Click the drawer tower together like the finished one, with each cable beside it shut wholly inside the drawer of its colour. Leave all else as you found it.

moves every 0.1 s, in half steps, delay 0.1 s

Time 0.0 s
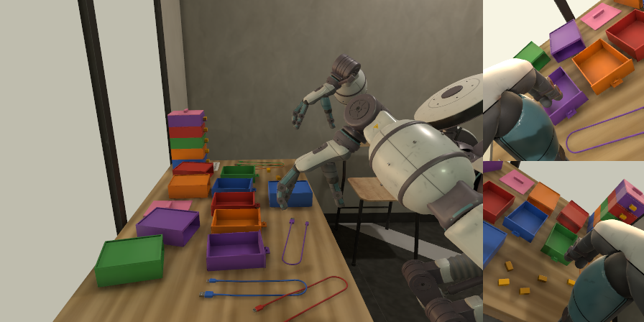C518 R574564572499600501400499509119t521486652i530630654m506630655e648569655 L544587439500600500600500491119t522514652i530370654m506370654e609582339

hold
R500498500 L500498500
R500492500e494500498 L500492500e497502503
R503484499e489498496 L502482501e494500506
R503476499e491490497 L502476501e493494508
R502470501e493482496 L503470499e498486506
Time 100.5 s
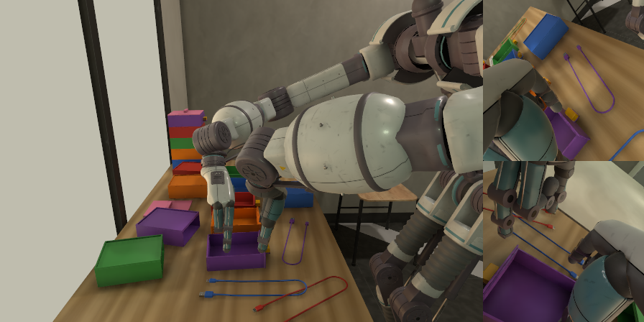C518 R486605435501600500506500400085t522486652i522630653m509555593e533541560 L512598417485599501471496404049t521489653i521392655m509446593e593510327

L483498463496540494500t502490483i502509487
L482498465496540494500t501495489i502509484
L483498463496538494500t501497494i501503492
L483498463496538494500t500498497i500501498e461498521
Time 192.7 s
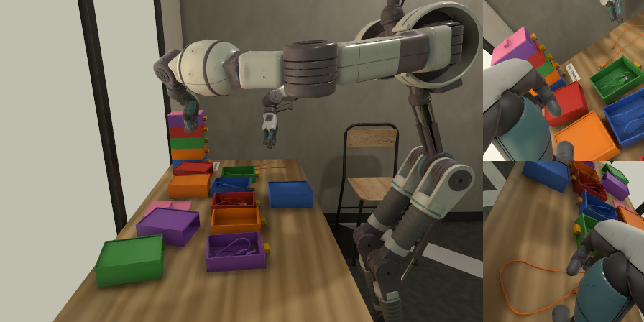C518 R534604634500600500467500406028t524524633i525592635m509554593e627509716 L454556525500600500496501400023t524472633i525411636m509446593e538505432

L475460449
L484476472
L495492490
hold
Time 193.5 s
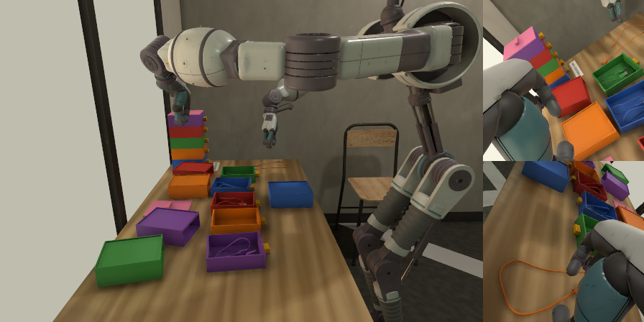C518 R534604634500600500467500406028t524524633i525592635m509554593e627509716 L450549516500600500496500400023t524473633i525411636m509446593e538501431

hold
hold
hold
R508520484t498496506i499504506
R515538467t496493512i498506511
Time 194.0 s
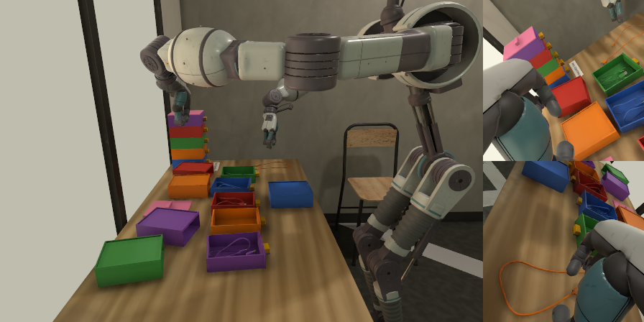C518 R534604634500600500467500406028t524524633i525592635m509554593e627510716 L450549516500600500496500400023t524473633i525411636m509446593e538501431

R520544460t497491515i497509515
R516536465t499492513i498508513
R511524478t502489508i500506507
Rt502489504i500510503
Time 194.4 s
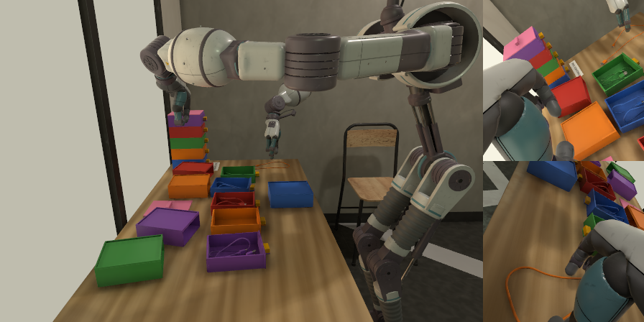C518 R537612627500600500467500406044t520514649i521603652m509554593e624514715 L450549516500600500496500400023t524473633i525411636m509446593e538501431

Rt502489501i500512501
R500500500t500488500i500513500
R500510500t499490500i500508500
R500520500
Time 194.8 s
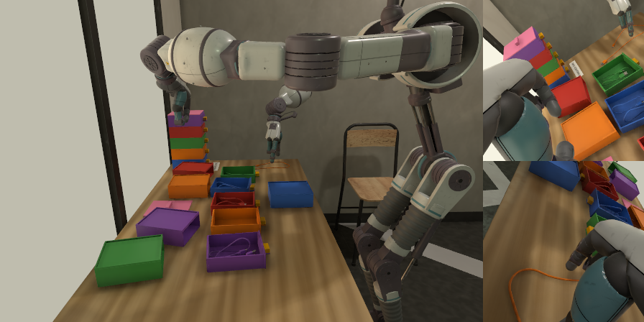C518 R537613626500600500467500406064t523501653i521617655m509554593e624514715 L450549516500600500496500400023t524473633i525411636m509446593e538501431

R500526500t499498500
R500526500
R500526500
R500524500
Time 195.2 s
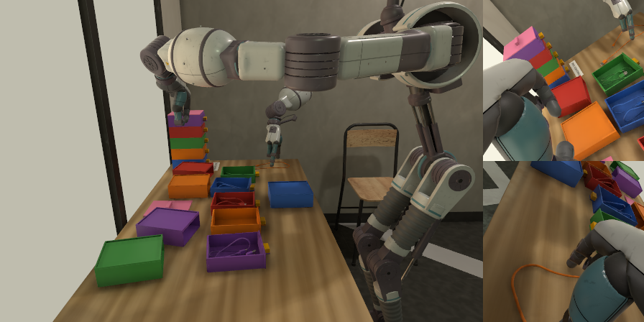C518 R537618626500600500467500406073t521495653i521621655m509554593e623517714 L450549516500600500496500400023t524473633i525411636m509446593e538501431

R500514500
hold
R502504501
R502504501501500498500
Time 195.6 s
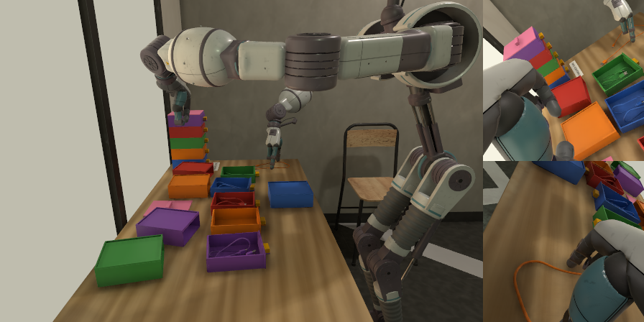C518 R537621626500600500467500406073t521495653i521621655m509554593e623518714 L450549516500600500496500400023t524473633i525411636m509446593e538501431

hold
Ri501500500
Rt501502500i501498500
Rt501507501i501493501
Rt501524502i502476503m500500497
R499502502t502540500i503460501m500499496
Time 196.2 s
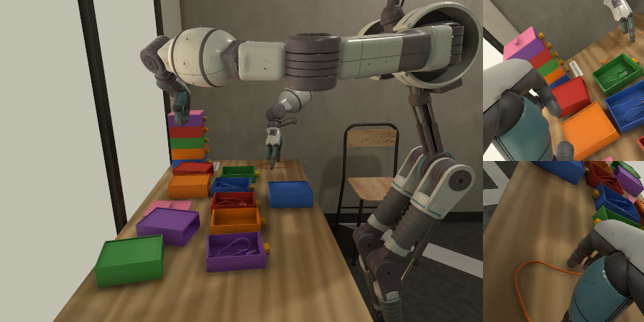C518 R538621626500600499467499406072t521495653i521621654m509554593e623518714 L450549516500600500496500400023t524473633i525411636m509446593e538502431

Rt502541498i504459498
Rt502534494i504464494m500500496 L497500501
Rt501519494i503477493
Rt500499499i500499499m500500499
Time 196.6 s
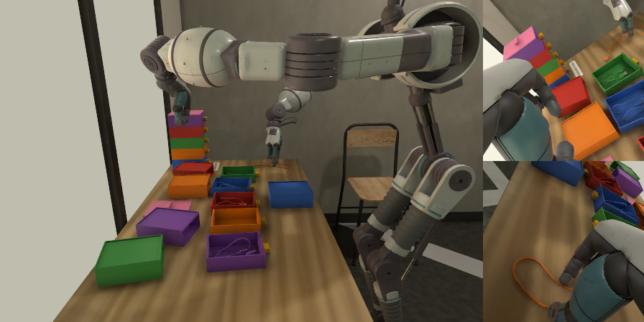C518 R537620626500600499467499406007t523539652i524579654m509553588e623518714 L450549516500600500496500400023t524473633i525411636m509446593e538502431

Rt498474504i497527504m500500503
Rt498458504i496541504m500501506
Rt498460502i496540502m500502504
Rt499469498i497533498m500501503
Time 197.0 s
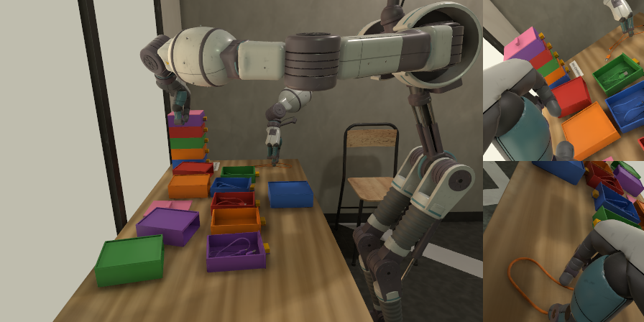C518 R537620626500600500467500406027t522524653i523590655m509554590e623518714 L450549516500600500496500400023t524473633i525411636m509446593e538501431

Rt500479497i499521497
R499506502t500486497i500510498
Ri501495501
Rt500497500i501490502
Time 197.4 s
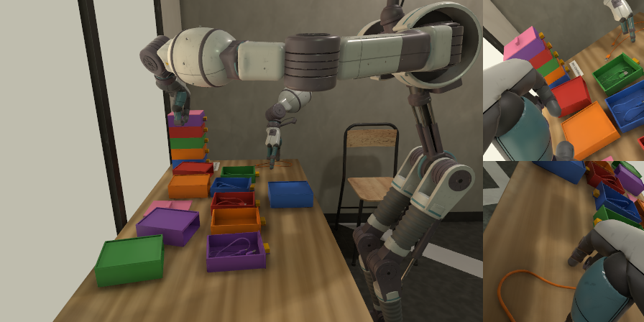C518 R537621626501600500467500406075t521494652i521624653m509555593e622518714 L450549516500600500496500400023t524473633i525411636m509446593e538501431

Rt500503501i501491502
Rt500510502i500491501
Rt500510502
Rt500510502
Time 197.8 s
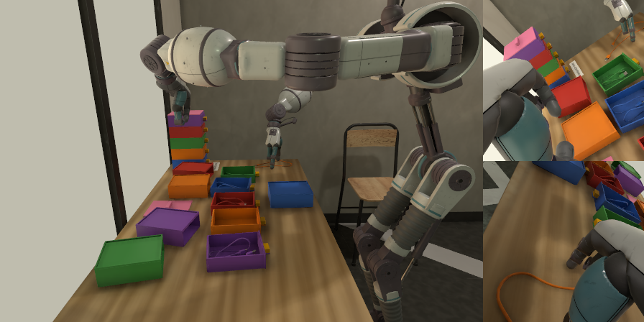C518 R537620626500600500467500406072t521494652i521618654m509555593e623518714 L450549516500600500496500400023t524473633i525411636m509446593e538501431

Rt500510501i500492501
Rt501525501i502477501m500500497
Rt502543497i504459497m500499496
Rt503548493i506453492
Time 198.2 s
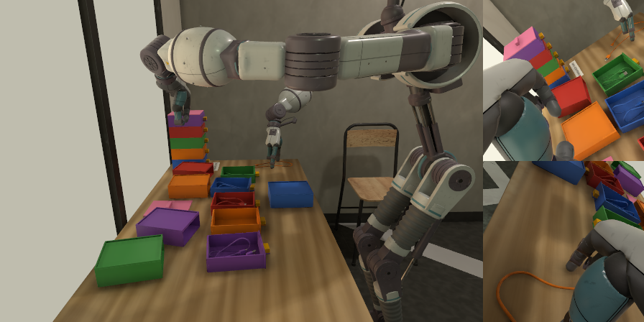C518 R537620626500600500467500406058t521504653i521610655m509555592e623518714 L450549516500600500496500400023t524473633i525411636m509446593e538501431

Rt500485500i500516500m500500503
Rt499464501i497536503m500500503
Rt498452501m500500503
Rt499478498i498523499
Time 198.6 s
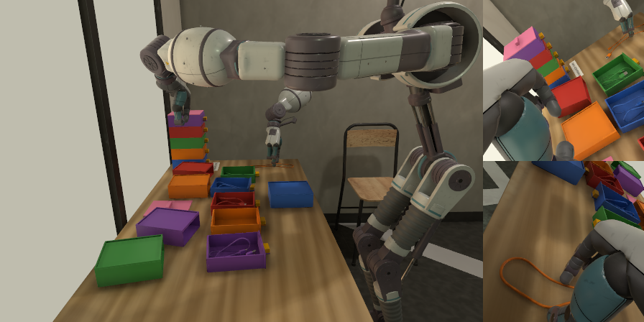C518 R537620626500600500467500406038t522517654i523595655m509554592e623518714 L450549516500600500496500400023t524473633i525411636m509446593e538501431

Rt499500500i499515498
Rt500509501
hold
Rt500509501i500495501
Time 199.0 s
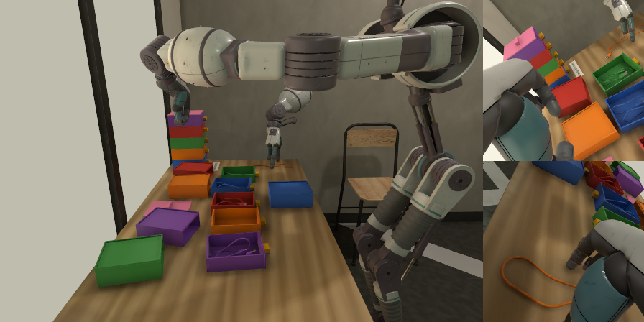C518 R537621626500600499467499406068t521498653i521619654m509554593e623518714 L450549516500600500496500400023t524473633i525411636m509446593e538501431

Rt501528500i502469501m500500497
Rt503547495i505449496m500499496
Rt504551490i507445490
Rt502530492i504467492m500500496
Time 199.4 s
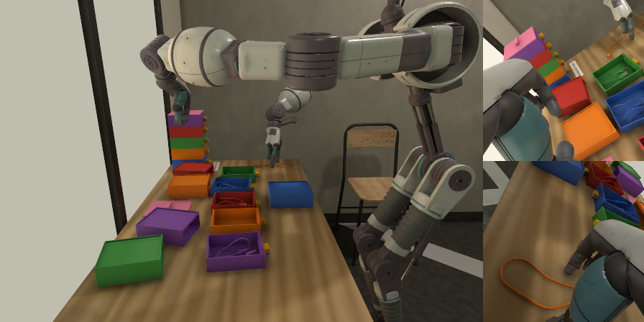C518 R537620626500600499467499406029t522525653i522595655m509554590e622518714 L450549516500600500496500400023t524473633i525411636m509446593e538501431

Rt498465504i496536504m500500503
Rm500501505
Rt498457504i496540504m500500503
Rt499472499i499523499m500501502
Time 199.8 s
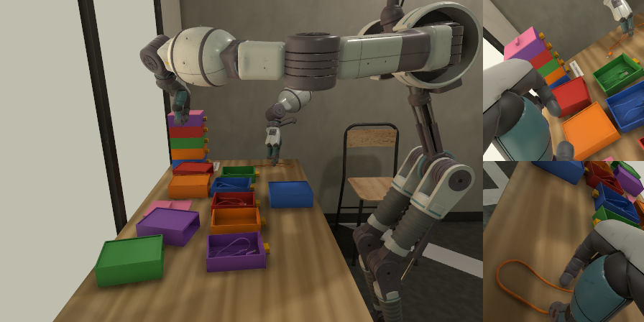C518 R537620626500600500467500406028t522525653i523593655m509553591e623518714 L450549516500600500496500400023t524473633i525411636m509446593e538501431

Rt499478498i499513499
Rt500483498
Ri500499500
Rt500494499i500495500
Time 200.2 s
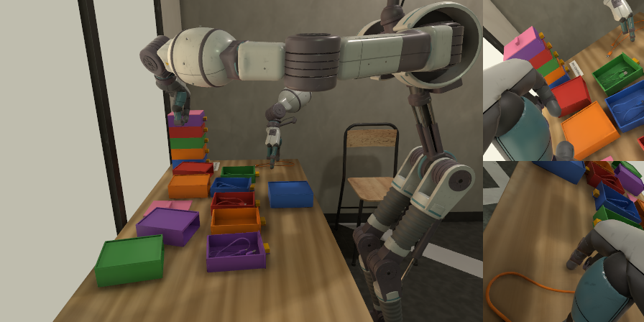C518 R537620626501600500467501406065t521500652i521617654m509554593e622518714 L450549516500600500496500400023t524473633i525411636m509446593e538501431

Rt500499500i501493501
R501508503t500502501i501493501
R502510507t500504501i501493501
Rt500502501i500495501
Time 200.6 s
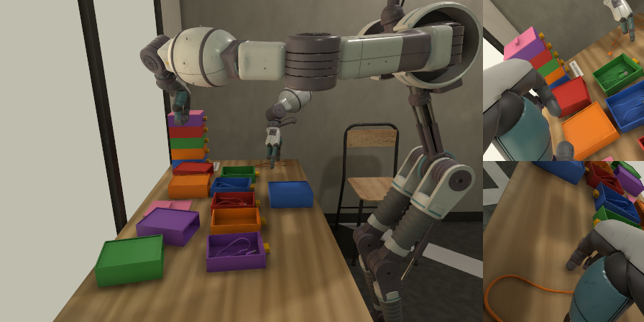C518 R537620626500600500467500406067t521497652i521614654m509554593e622518714 L450549516500600500496500400023t524473633i525411636m509446593e538501431

R503510505500500500500t500507501i500493501 L499500502
Rt500508501
hold
Rt500504500
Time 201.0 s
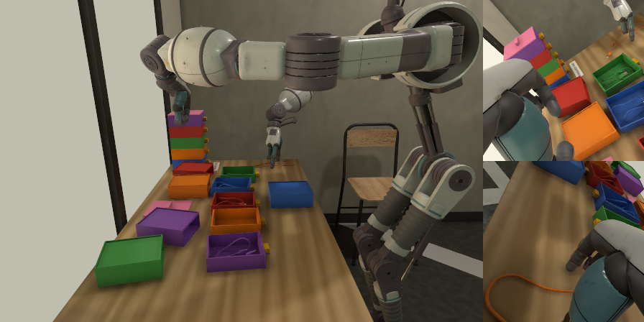C518 R538620626500600500467500406064t521499653i521613654m509554593e623518714 L450549516500600500496500400023t524473633i525411636m509446593e538501431

Rt500502500
hold
Rt500504501i501499500
Rt501516502i502488501m500500498
Rt501534500i503471499m500500496
Rt503552494i505452494
Rt504554489i506451489m500500496
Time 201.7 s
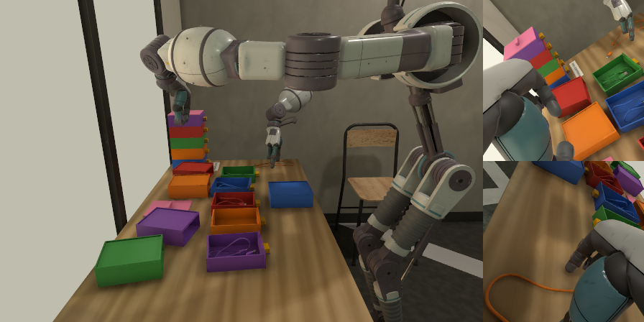C518 R537620626500600500467500406053t521506654i522606655m509554591e623518714 L450549516500600500496500400023t524473633i525411636m509446593e538501431

Rt504540488i505469489m500500497
Rt501510496i501496498m500500499
R500504500t498474505i496531506m499500505
R500506500t496463505i495541505
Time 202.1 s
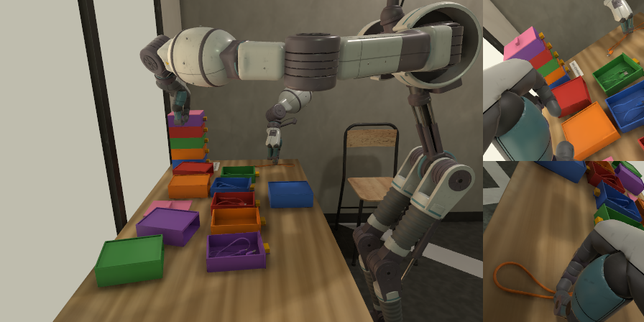C518 R538621627500600500467500406000t524549647i527564647m509554587e623518714 L450549516500600500496500400023t524473633i525411636m509446593e538501431

Rt498464504i495538502
R501516503498500499500t499482501i497520502
R499518502t501505500i500495499m501500498
R501520503t502523497i503475495m501500496
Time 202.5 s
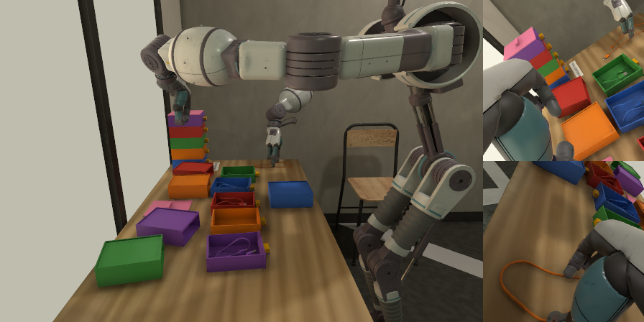C518 R538621626500600499467499406034t521522651i522597651m508554592e623518714 L450549516500600500496500400023t524473633i525411636m509446593e538501431

R501522503t504539490i506461488
R502524501497500501500t504540488i506467488m500500496
R499524496t504529490i503485494m500500496
R499518497t497474497i498523496m500500503
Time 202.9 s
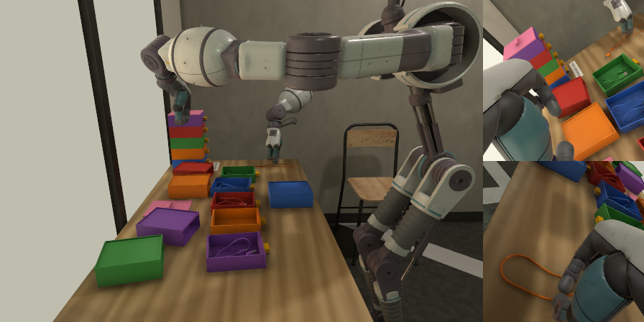C518 R538622627500600500467500406000t524549645i527564642m509554588e623518714 L450549516500600500496500400023t524473633i525411636m509446593e538502431

R501520496t496470487i497526496m500500503
Rt496463486i497525494m500500506
Rt499464495i498514501
Rt500489505i497513506
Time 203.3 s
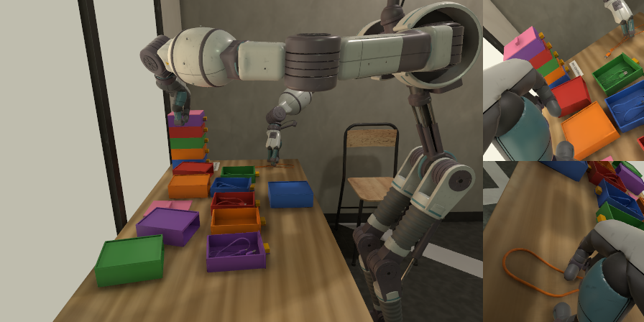C518 R538624626500600499467499406027t522523634i525587637m509554590e622519714 L450549516500600500496500400023t524473633i525411636m509446593e538502431

Rt502504506i498509507
Rt501511505i498510506
Rt499510502i498509504
Rt498508500
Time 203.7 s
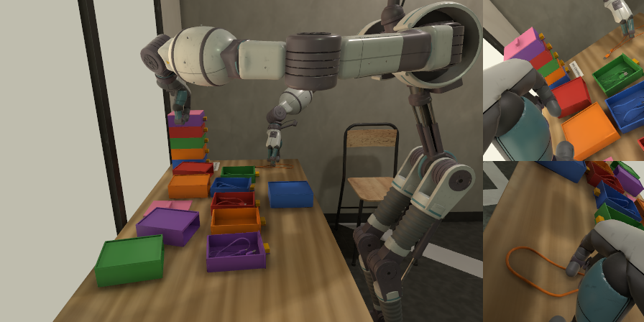C518 R538623627499600498467498406039t522515639i523595642m509554593e623519714 L450549516500600500496500400023t524473633i525411636m509446593e538501431

R497502501500500500500t500506501i499508503
hold
Rt502499502i499507502
Rt501497501
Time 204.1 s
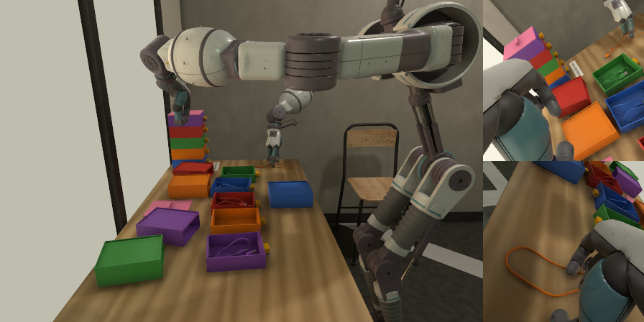C518 R537623627499600497467497406034t521522640i523599644m509554593e623518714 L450549516500600500496500400023t524473633i525411636m509446593e538501431

Rt501497500i499504500
Ri499503500
Rt500498500
R501508498503500499500t501498500i500501499
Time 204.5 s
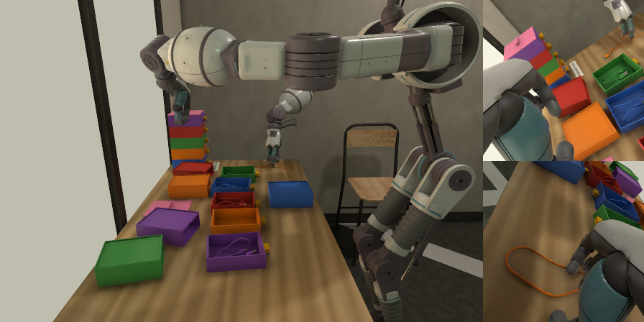C518 R537623627499600498467497406037t523520641i522601644m509554593e623519714 L450549516500600500496500400023t524473633i525411636m509446593e538501431

R501512496503500497500t501499499i500500499
R501516496t500501500i500496500
R501518496t501511498i502487498m500500498
R503518499t502522495i504476495m500499496
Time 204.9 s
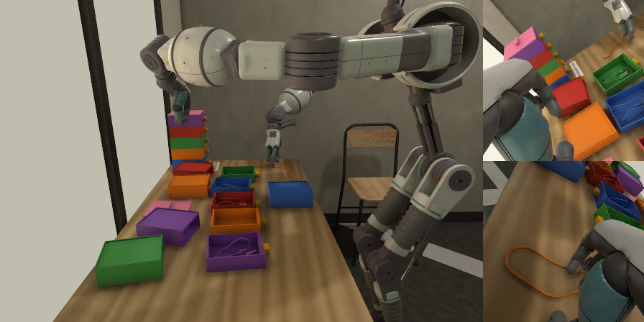C518 R537623626500600498467498406037t523519640i522599642m509554593e622519714 L450549516500600500496500400023t524473633i525411636m509446593e538501431

R504520501t503530490i505467489
R504520506t503526489i505471488m500500496
R503516505502500501500t503519488i505479484m500500496
R501508503t501506494i502494492m500500498
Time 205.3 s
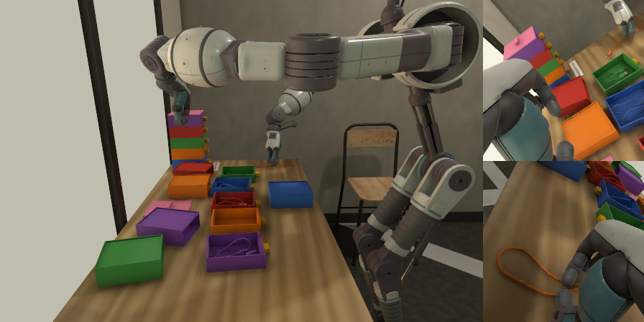C518 R537625626500600498467498406000t525549631i528569633m509554588e622520713 L450549516500600500496500400023t524473633i525411636m509446593e538501431

R502502501500500500500t499492500i499508500m500500503
Rt498479505i497520506m500501506
Rt498477506i496522507m499501506
R499502502t498480505i496518506
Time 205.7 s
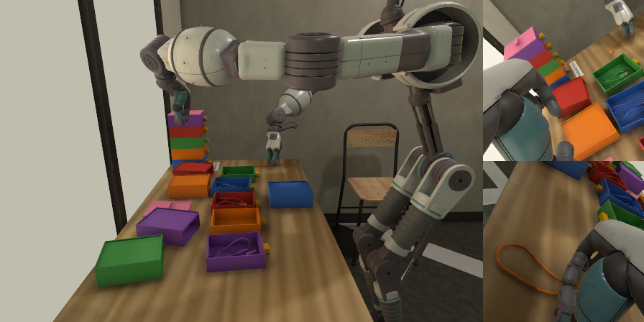C518 R538626626500600498467498406000t526544629i528574630m509554589e622521713 L450549516500600500496500400023t524473633i525411636m509446593e538501431

Rt499485503i497513504
Rt499488502i498511503
Ri498506503
Rt500500501i500499501
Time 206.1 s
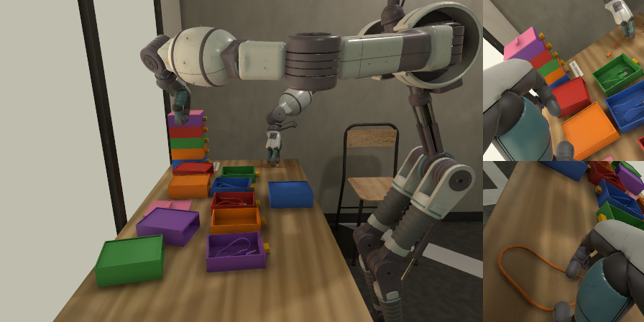C518 R538625626500600498467498406025t524527632i525589634m508554593e622520714 L450549516500600500496500400023t524473633i525411636m509446593e538501431

Rt500503501i500497501
hold
Rt500501500i500498500
Rt501512498i502487496m501500497
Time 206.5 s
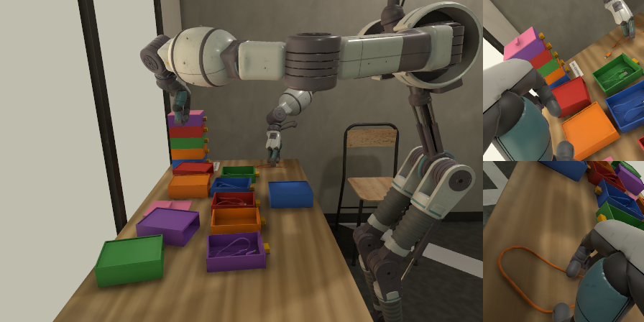C518 R538625626500600498467498406025t524526633i525589635m508554593e622520714 L450549516500600500496500400023t524473633i525411636m509446593e538501431

Rt502523493i504477490m501499496
Rt503528491i505473488
Rt502519494i503484494m500500496
Rt498483505i496518508m500500503
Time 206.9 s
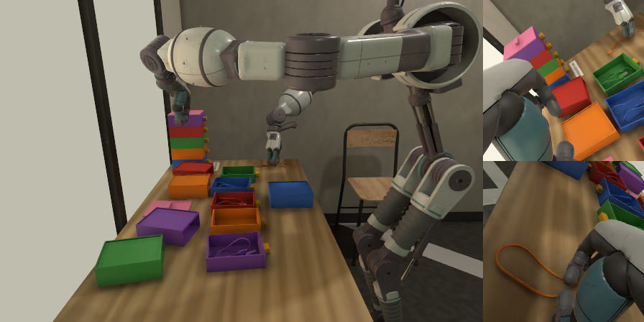C518 R538626626500600498467498406000t526547627i529568626m509554589e622521713 L450549516500600500496500400023t524473633i525411636m509446593e538501431

Rt497479508i497515508m500500503
Rt498481507i497515507m500500505
Rt499487505i499507504
Rt500493503i500500501
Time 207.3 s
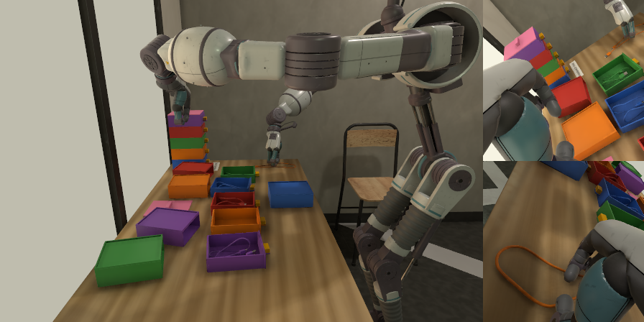C518 R537625626500600498467498406011t524536631i526581634m509554592e622520713 L450549516500600500496500400023t524473633i525411636m509446593e538501431

Rt500500501i501495499m500500497
Rt501506498i502490496m500499496
Rt501509497i502488495m500499496
Rt500506499i501493498m500500496
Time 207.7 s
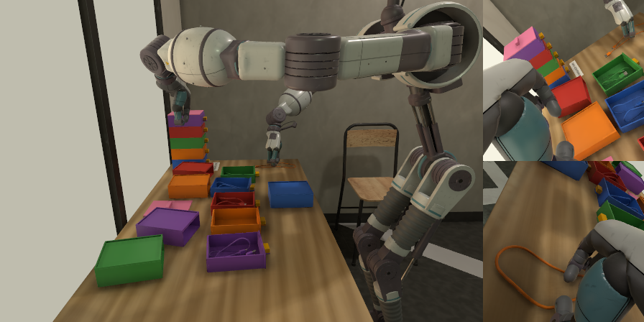C518 R537625626500600499467499406009t525536631i527578634m509554590e622520713 L450549516500600500496500400023t524473633i525411636m509446593e538501431

Rt500502501i500499501m500500496
Rt499499503i499502503m500500496
R501500498t499498503i499502503m500500496
R501494498
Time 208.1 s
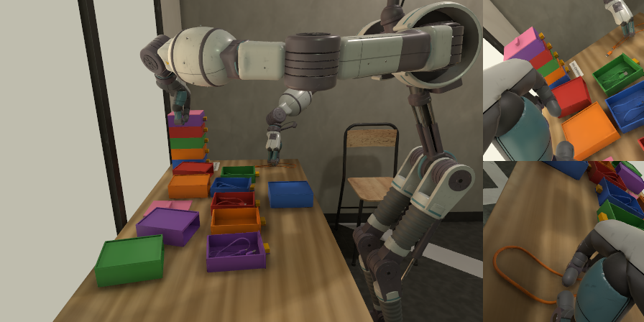C518 R538626626500600499467499406001t525541630i528572632m509553585e622520714 L450549516500600500496500400023t524473633i525411636m509446593e538501431

R498492499t500499502i500500502m500501498
R498488499t500500501i500499501m500501501
R500488500t500499501i499505501m500501510
Rt500502501i500503501m500499509
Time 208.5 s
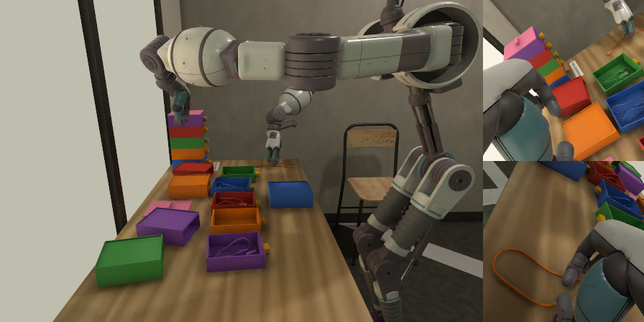C518 R537624626500600498467499406003t524540633i527572635m509554583e622520714 L450549516500600500496500400023t524473633i525411636m509446593e538501431

Rt500498500i499505500m499500507
Rt500495500i499506500
Rt500490501i499509499m500501501
Rt500489502i499511500
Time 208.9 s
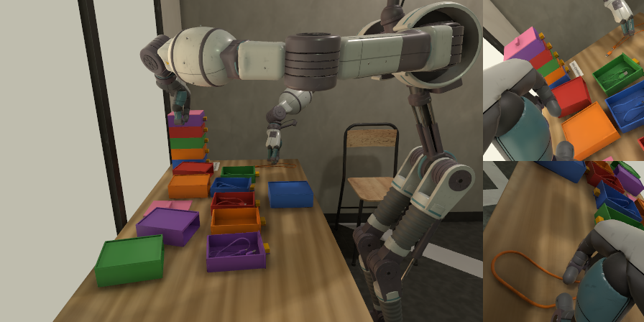C518 R538623626500600498467498406007t524538633i526578635m508554592e623519714 L450549516500600500496500400023t524473633i525411636m509446593e538501431

Rt500489502i499511500
Rt500492500
Rt500496499
hold
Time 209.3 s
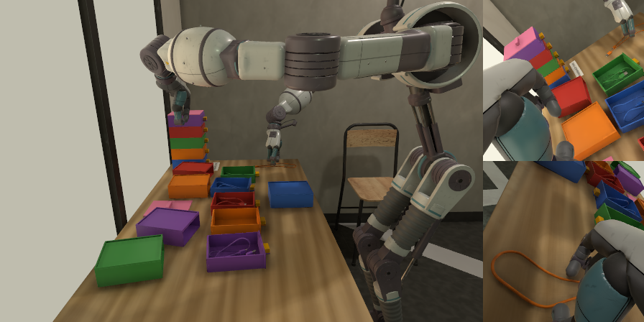C518 R538623626500600498467498406027t524525635i525591635m509554593e623519714 L450549516500600500496500400023t524473633i525411636m509446593e538501431

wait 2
R500510500
R500522500
R500522500
hold
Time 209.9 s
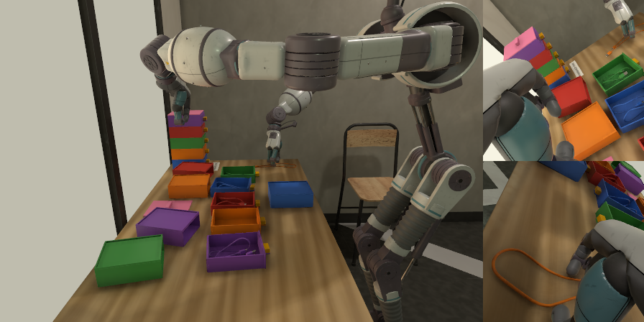C518 R538625626500600498467498406029t524524634i525592635m509554593e622520714 L450549516500600500496500400023t524473633i525411636m509446593e538501431

hold
Ri499501501
hold
R500498500t500499500
R499484502t500499501i499502502
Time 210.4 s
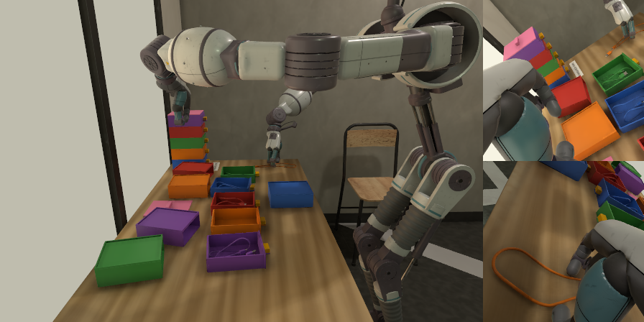C518 R537625626500600498467498406029t524524633i525592634m509554593e622520713 L450549516500600500496500400023t524473633i525411636m509446593e538501431

R499474504t499496506i498506507
R503472505503500499500t498494509i498506509
R503482503t496496508
R501492503t499498504
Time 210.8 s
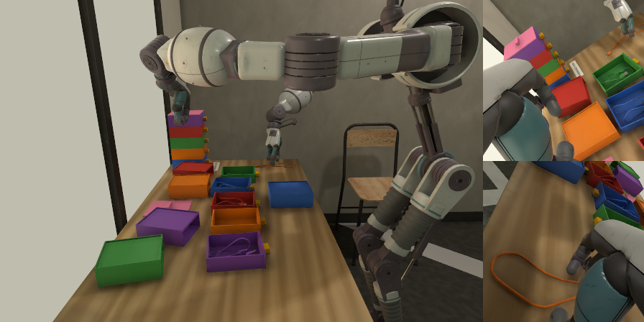C518 R538621627500600499467499406036t523520639i523598642m509554593e623518714 L450549516500600500496500400023t524473633i525411636m509446593e538501431

R499504502i500499501
R499514502
R500520500
R502520501
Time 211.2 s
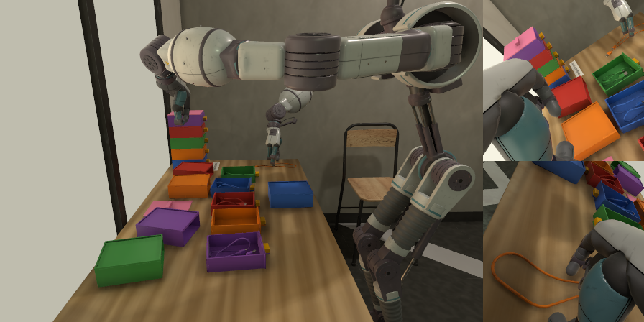C518 R538621627500600499467500406038t522518643i522598645m509554593e623518714 L450549516500600500496500400023t524473633i525411636m509446593e538501431

R502514501
Rt500500501
hold
hold
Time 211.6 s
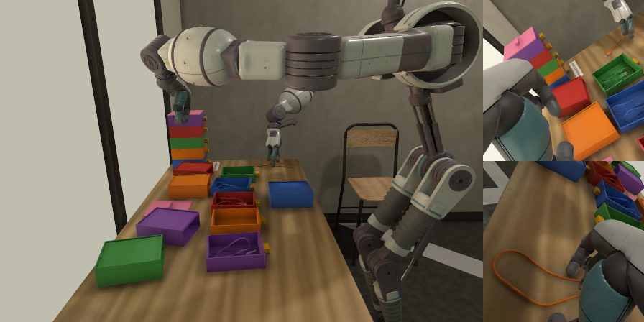C518 R538622627500600499467499406038t522518643i522598644m509554593e623519714 L450549516500600500496500400023t524473633i525411636m509446593e538501431

Rt501500499i500500499
Rt501505499i501495499
R502516501t502519496i503481496m500500497
R502518501497500501500t503532491i505468490m500499496
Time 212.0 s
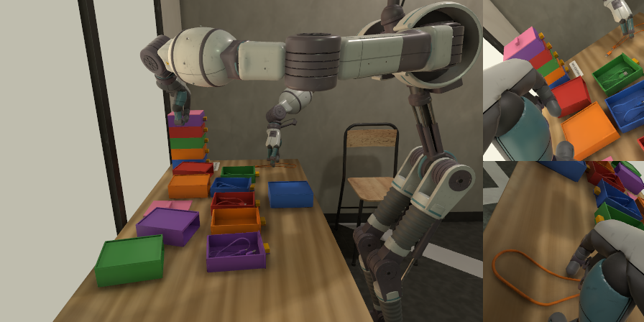C518 R538623627500600500467500406037t522519642i523598643m509554593e623519714 L450549516500600500496500400023t524473633i525411636m509446593e538501431

R500518500t504535488i506468487
R501514498t504526486i506477482m500500496
Rt502513487i503490489m500500496
Rt502514489i503489492m500500496
